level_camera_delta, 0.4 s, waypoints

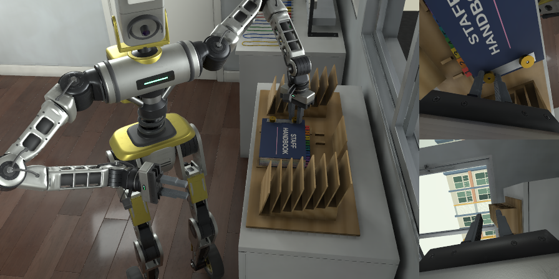R -119 873 888, 95 1 -32, -4 100 -8, 30. L 256 945 1301, 0 100 0, -69 0 73, 24. Base. Camera 1894, -3 62 78, 100 5 0

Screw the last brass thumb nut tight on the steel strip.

R500500500500500500500 L498499500501602500477 B500500500
